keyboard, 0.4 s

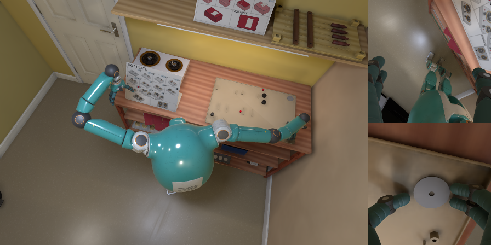R 823 1433 670, -1 100 -1, 0 -1 -100, 55, tips 0 -36 134, 12 36 136, -12 36 136. L -351 1122 766, 0 100 0, 78 0 62, 126, tips 0 75 145, 12 -74 147, -12 -74 147. Base. Camera 2313, 3 89 46, 100 -3 0

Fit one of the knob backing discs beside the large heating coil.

R> d1 f1 s2 x9 thumb 0 5 -4 index 0 -5 -5 middle 0 -5 -5
